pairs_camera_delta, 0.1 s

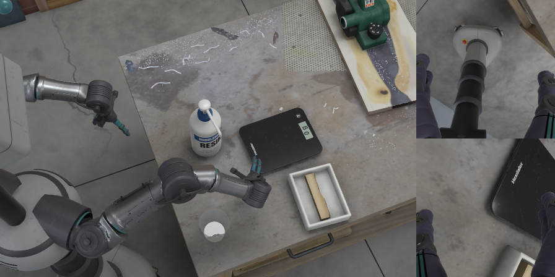R 114 102 1531, -5 -21 98, 49 -86 -16, 83, tips 0 -51 96, 8 49 96, -8 49 97. L -269 -32 1498, 2 43 90, 91 36 -19, 83, tips 0 50 96, 8 -49 97, -8 -49 97. Camera 1519, -2 -43 -90

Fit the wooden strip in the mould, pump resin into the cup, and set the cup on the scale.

R: position x=-16 y=-10 z=-2 rotation rx=+4.7 ry=-4.3 rz=+6.4 thumb thumb_x=+0 thumb_y=+0 thumb_z=+0 index index_x=+0 index_y=+0 index_z=+0 middle middle_x=+0 middle_y=+0 middle_z=+0 | L: position x=+0 y=+0 z=+0
